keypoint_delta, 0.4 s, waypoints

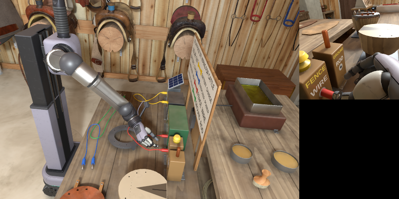R 76 654 671, 79 61 -3, -4 0 -100, 16, tips 13 20 105, 13 59 105, 6 37 62, -9 33 56. Base. Camera 759, 4 54 84, 100 -7 0

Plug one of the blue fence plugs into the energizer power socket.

R422473514470536474438550474t500500500i500500500m500500500r500500499 B500500500
